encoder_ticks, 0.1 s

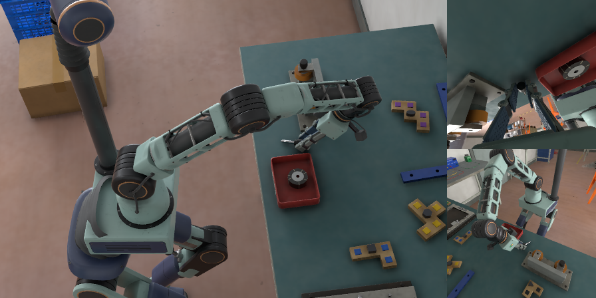R joints 3 46 31 79 -2 84 42, 450 203 847, -50 14 -85, -28 -96 0, 21. Torso joints 221. Base. Camera 393 -1028 2455, -8 60 -80, 100 4 -7
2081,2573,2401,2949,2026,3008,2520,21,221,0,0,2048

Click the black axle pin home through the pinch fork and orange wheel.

2080,2553,2403,2944,2030,3023,2525,0,221,0,0,2048
